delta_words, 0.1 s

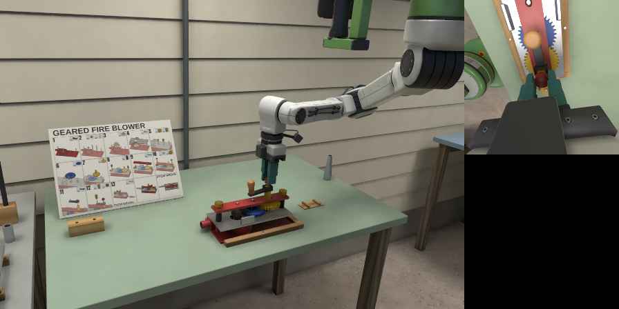R 133 450 1056, 0 100 0, -45 0 90, 23. Base. Camera 609, 1 33 94, 100 -4 0

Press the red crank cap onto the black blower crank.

R down 3 tipaway 0 close 11 B500500500
